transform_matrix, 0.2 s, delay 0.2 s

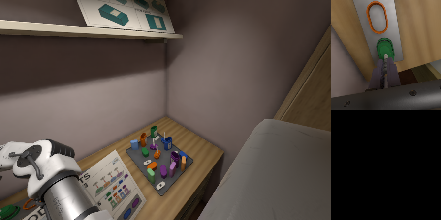R 826 321 110, 1 0 -100, -99 14 -1, 7. Base. Head -42 31. Camera 236 -61 651, 64 -58 -51, -67 -74 0
matrix: -0.138 -0.990 0.007 0.826 -0.990 0.138 0.002 0.321 -0.003 -0.007 -1.000 0.110; gripper: 0.007
base: 0.000 0.000 0.000
head: -0.740 0.534

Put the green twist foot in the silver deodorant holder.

matrix: -0.142 -0.990 0.010 0.827 -0.990 0.142 0.000 0.322 -0.001 -0.010 -1.000 0.097
